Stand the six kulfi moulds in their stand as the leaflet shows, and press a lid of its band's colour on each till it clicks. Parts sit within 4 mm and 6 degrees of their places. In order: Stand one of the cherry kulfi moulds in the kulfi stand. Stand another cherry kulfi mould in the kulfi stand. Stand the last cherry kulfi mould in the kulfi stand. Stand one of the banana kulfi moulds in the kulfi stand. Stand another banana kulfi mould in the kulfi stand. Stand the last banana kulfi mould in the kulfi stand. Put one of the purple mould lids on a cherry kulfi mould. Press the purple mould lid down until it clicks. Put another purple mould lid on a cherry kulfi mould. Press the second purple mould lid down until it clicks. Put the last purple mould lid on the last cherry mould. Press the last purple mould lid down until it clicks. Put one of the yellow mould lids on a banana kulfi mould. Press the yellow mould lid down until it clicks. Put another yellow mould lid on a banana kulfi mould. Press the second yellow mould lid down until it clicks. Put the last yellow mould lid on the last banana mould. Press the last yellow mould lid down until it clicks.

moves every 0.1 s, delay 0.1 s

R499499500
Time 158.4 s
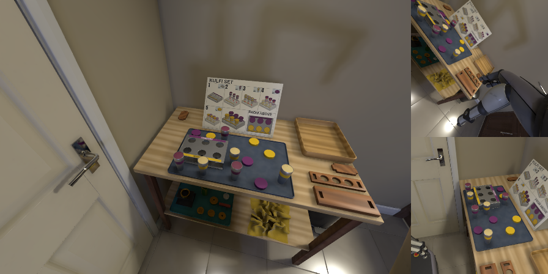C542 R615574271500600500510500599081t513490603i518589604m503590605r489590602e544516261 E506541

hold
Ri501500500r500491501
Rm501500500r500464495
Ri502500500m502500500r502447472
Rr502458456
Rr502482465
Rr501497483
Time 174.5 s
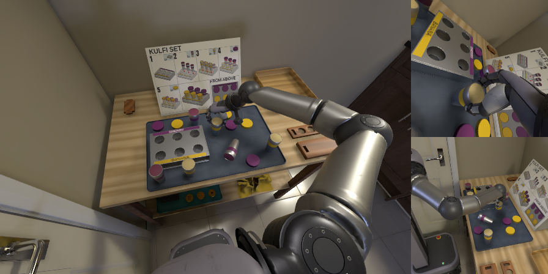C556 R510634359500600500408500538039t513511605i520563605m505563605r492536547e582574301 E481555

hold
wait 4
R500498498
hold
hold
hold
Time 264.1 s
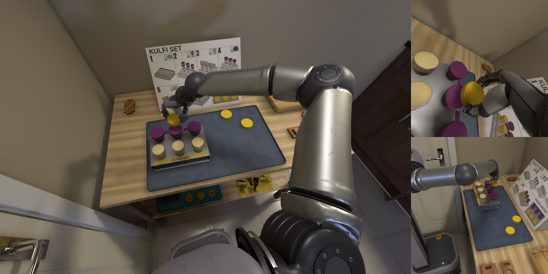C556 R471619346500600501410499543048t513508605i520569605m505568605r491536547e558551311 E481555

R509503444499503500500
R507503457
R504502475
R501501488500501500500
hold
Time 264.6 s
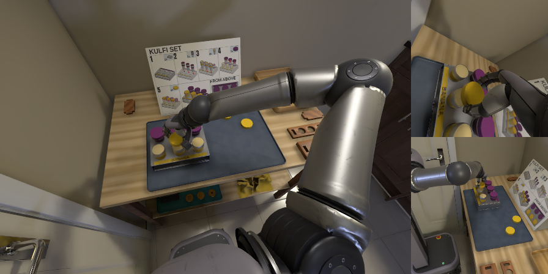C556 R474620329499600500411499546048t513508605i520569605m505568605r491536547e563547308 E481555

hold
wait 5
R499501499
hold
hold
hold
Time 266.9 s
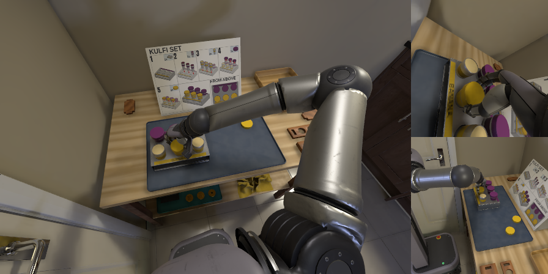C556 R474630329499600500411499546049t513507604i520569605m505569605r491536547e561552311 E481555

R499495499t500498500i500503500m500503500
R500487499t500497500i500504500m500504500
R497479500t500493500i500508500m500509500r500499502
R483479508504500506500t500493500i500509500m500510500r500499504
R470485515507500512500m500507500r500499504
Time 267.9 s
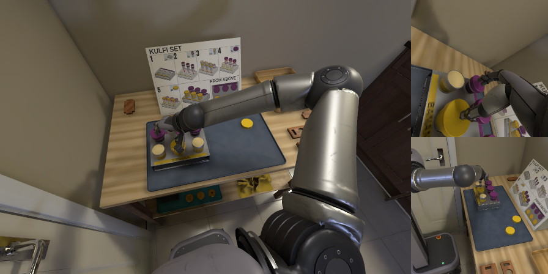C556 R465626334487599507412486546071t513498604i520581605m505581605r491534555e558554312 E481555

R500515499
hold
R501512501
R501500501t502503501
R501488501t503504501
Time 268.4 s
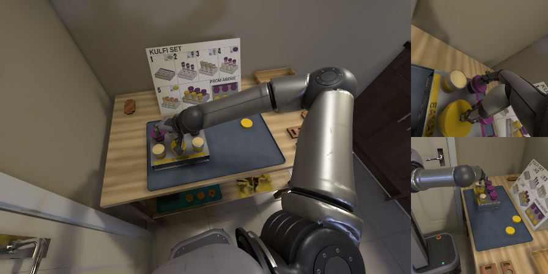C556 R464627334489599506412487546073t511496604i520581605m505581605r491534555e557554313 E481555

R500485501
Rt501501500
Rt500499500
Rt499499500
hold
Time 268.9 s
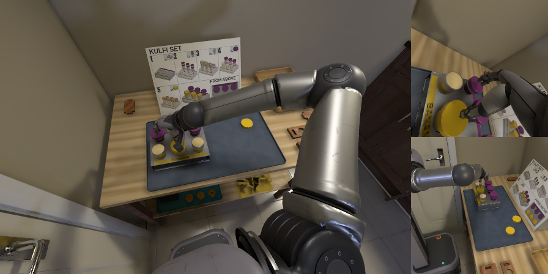C556 R465623334487599506412486546070t513498605i520581605m505581605r491534555e559552312 E481555

R502499500500500499500t499497500i500503500m500503500
R512498506497500493500t500497500e497487496
R525496513494500487500e499479492
R540495521494500488500
R551496525
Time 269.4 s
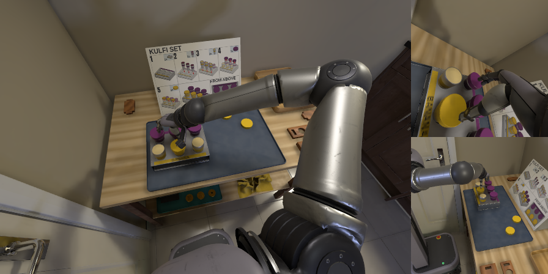C556 R471622337497600502411496546076t513495605i520584605m505583605r491534555e560547309 E481555

R558499527
R561500528
R560501528e543526481
R559503528
R558509528
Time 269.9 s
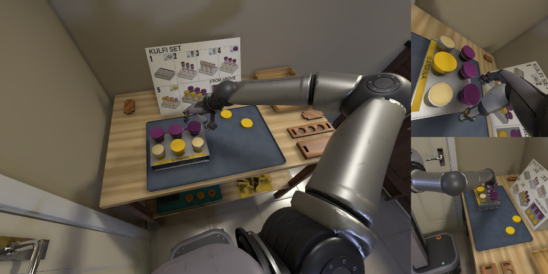C556 R496622349500600500411499546076t513495605i520584605m505583605r491534555e578555301 E481555

R558516527
R556523527
R555526526
R554527526
R554528526
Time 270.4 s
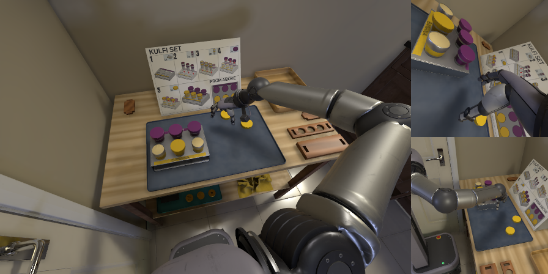C556 R523632363500600500411500546076t513495605i520584605m505583605r491534555e586565297 E481555

R555528526
R553527525
R545523521
R534517516
R520510510
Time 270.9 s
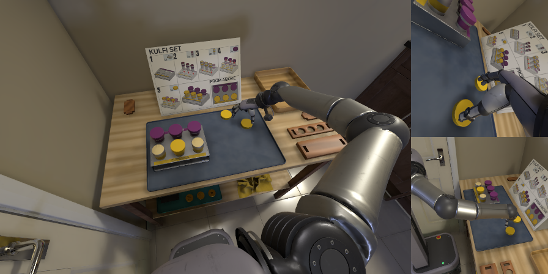C556 R543642373500600500411500546076t513495605i520584605m505583605r491534555e584571299 E481555

R509504504
hold
hold
hold
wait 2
R499509499t500504500i500495500m500495500
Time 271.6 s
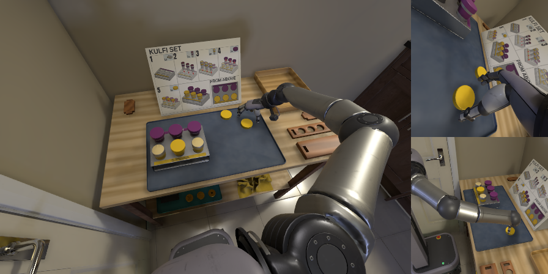C556 R547644375500600500411500546076t513495605i520584605m505583605r491534555e583572300 E481555

R499519498
R499523499t500504500i500496500m500495500
R500520499t500503500i500496500m500495500
R500512499t500504500i500496500m500495500
R499505499i500496500m500495500
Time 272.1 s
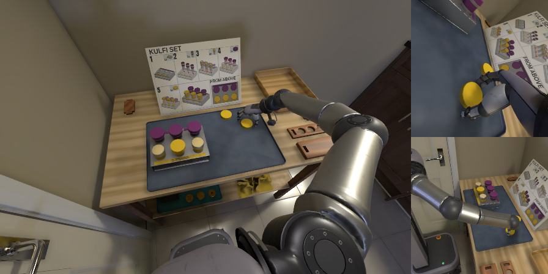C556 R547652375500600500411500546062t513501605i520576606m505575605r491534555e581575301 E481555

Rt500503500i500496500m500495500
Rt500503500i500496500m500495500
Rt500503500i500496500m500495500
Rt500503500i500496500m500495500
Rt500503500i500496500m500495500
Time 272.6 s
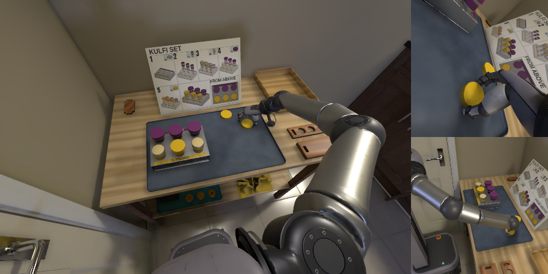C556 R547653375500600500411500546051t513505605i520570606m505568606r491534555e581575302 E481555

Rt500499500i500495500m500500499
Ri500500499m500499500
Rt500509500i500498500m500496499r500500499
Rt501518499i499495500m500492499r500500498
Rt501522498i499491500m500490498r500500497
Ri499490499
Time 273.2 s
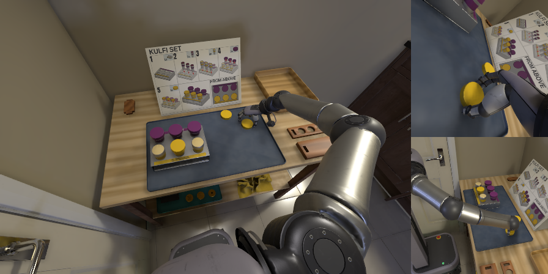C556 R547653375500600500411500546049t513507605i520569606m505567605r491534554e581575302 E481555

R499497499t501521497i499489498m500488497r500500498
R496489497r500500498
R491479493r500500498e509492492
R479474484500501500500e514489486
R468473476i499490499r500501498
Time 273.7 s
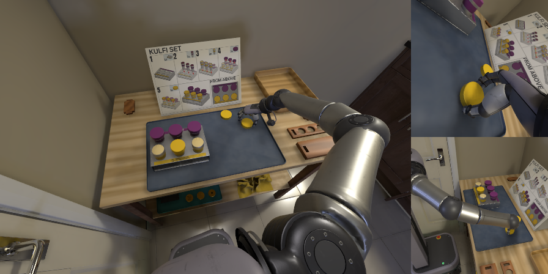C556 R545648373500600500411500546048t513506605i520567605m505566605r491534550e584572299 E481555

R458473469500502500500
R454473467
R452474465500502501500r500501498
R451474464499502501500
R451474464499502500500
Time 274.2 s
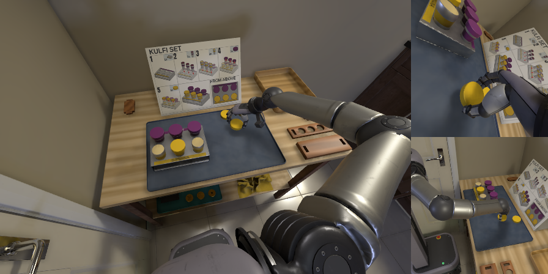C556 R528637360500600501413500548048t513506605i520568605m505566605r491535548e589566294 E481555

R451474464500502500500e498488500
R451474465500502500500
R451475464500503501500
R451477464
R452480465499502500500
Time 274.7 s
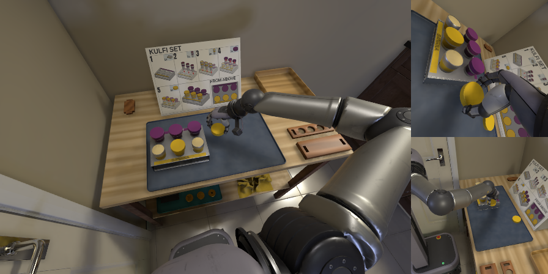C556 R506626344500600501414500551048t513507605i520568605m505566605r491536547e586559295 E481555

R458484470499502500500
R467488476e484487511
R480493485
R491497493
hold
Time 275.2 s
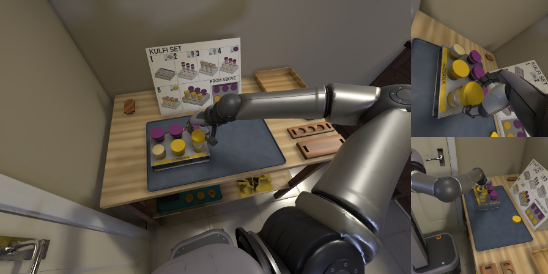C556 R492620334500600500415500553048t513507605i520568605m505566605r491536547e580553300 E481555

hold
hold
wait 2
R499511500
R499521500
R499525500
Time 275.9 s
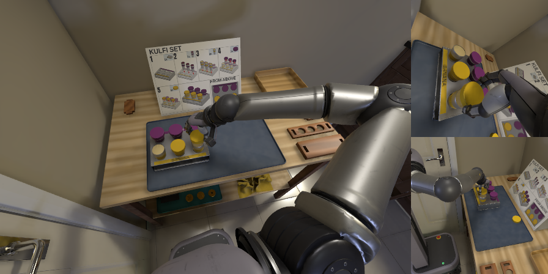C556 R492622334500600500415500553048t513507605i520568605m505566605r491536547e579554301 E481555

R499521500
R499515500
R499510499
R499505499
hold
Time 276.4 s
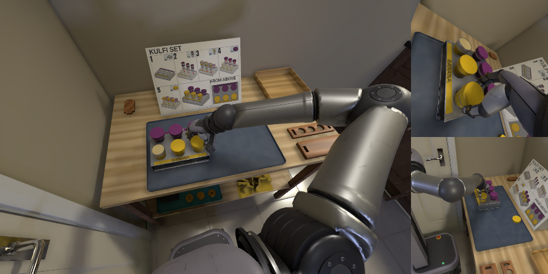C556 R492630334500600500415500553048t513507605i520568605m505566605r491536547e577556303 E481555

hold
Rt500516498i499493499m500491498r500501500
R499498499t500505500i500497500m500497500r500501500
R499497499t500499500i500501500m500501500r500499500
R499495499t500498500i500502500m500502500r500499500
R499487499t500497500i500504500m500503500
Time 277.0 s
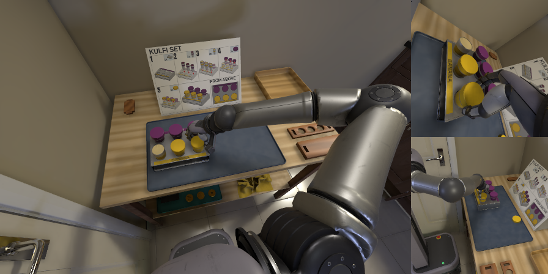C556 R492630334500600500415500553052t513504604i520569605m505568605r491535547e577556302 E481555

R497480501501500501500t500497500i500504500m500504500
R484479509505500507500t500491500i500511500m500512500r500499504
R473485516508500512500t500495500i500509500r500498505
R474496515507500511500r500498505
R485505508r500500504
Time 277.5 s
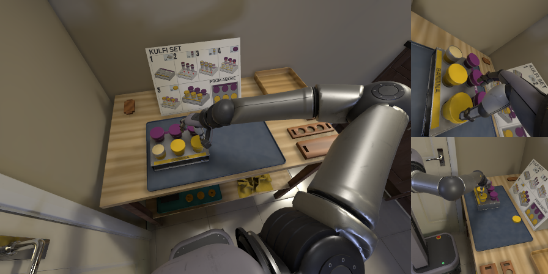C556 R484623338490599507416488553070t513497604i520580605m505580605r491533552e575555304 E481555

R495511502r500501503
R499513499
R500513499
R500514499t500501500r500500501
R501514500
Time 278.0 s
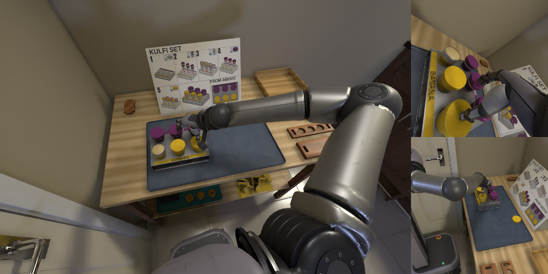C556 R483627339488599508416486552072t512496604i520580605m505581605r491534555e574557306 E481555

R501511501t501503501
R502499501t502504501
R502488502
R501485501t502504501
Rt501501500
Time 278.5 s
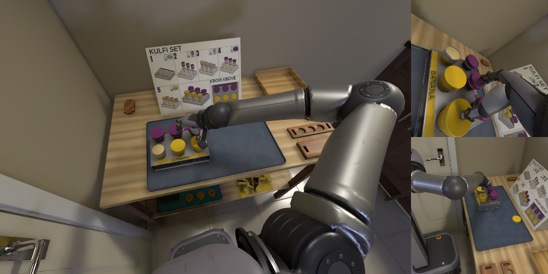C556 R483624339489599507416487553069t513499605i520580605m505581605r491534555e575555304 E481555

Rt500499500
hold
hold
R507500511496500493500t500497500i500503500m500503500e492490502
R516500523492500488500e488485503
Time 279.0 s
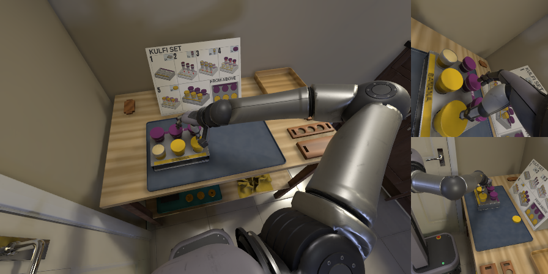C556 R484623339490599506416488553072t513497605i520582605m505581605r491534555e574554304 E481555

R527500536493500489500e493492502
R534501543496500494500e504505499
R539507546e509516499
R540513546e508522501
R537520545e504524504
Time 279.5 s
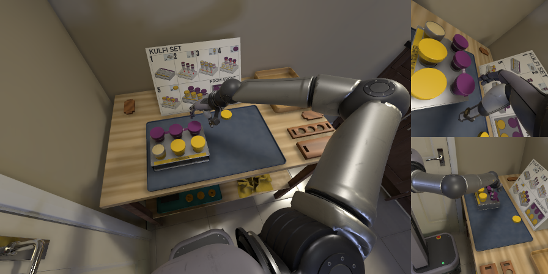C556 R498625358499600500415500553076t513495605i520584605m505583605r491534555e575556304 E481555

R536525544e499525507
R536527544e496526508
R537527544
R537527543
R535526541
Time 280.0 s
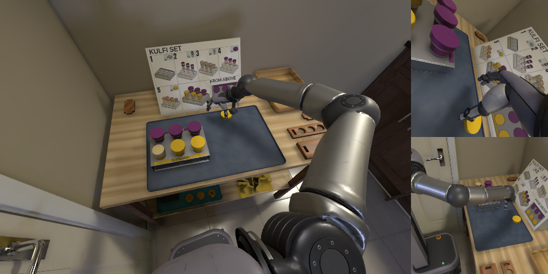C556 R515637378499600499415500553076t513495605i520584605m505583605r491534555e572568308 E481555

R530522535
R522517527
R513510516
hold
hold
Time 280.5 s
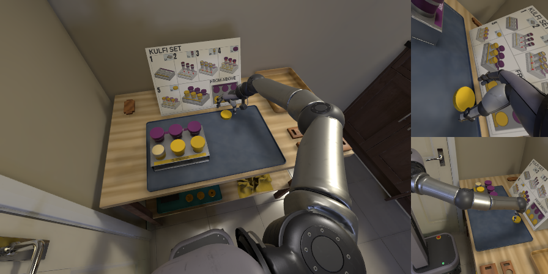C556 R524644389499600500415500553076t513495605i520584605m505583605r491534555e565576312 E481555

R500499499
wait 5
R500498499
hold
hold
hold
R499509498t500504500i500496500m500496500
R499519498t500505500i500495500m500495500
